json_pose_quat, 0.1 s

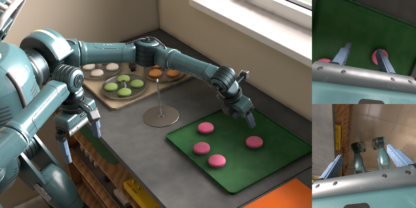R 352 0 994, 0 0 -100, 0 -100 0, 110. L 585 504 826, 15 37 -92, 94 -34 1, 64. Base. Camera 1168 -748 1824, -50 67 -55, 83 55 -9
{"right": {"position": [0.352, 0.000, 0.994], "rotation": [0.000, -1.000, 0.000, 0.000], "gripper": 0.110}, "left": {"position": [0.585, 0.504, 0.826], "rotation": [0.111, -0.802, -0.562, -0.169], "gripper": 0.064}, "base": [0.000, 0.000, 0.000]}

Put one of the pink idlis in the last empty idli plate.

{"right": {"position": [0.353, -0.001, 0.994]}, "left": {"position": [0.624, 0.478, 0.821], "rotation": [0.100, -0.838, -0.505, -0.181]}}
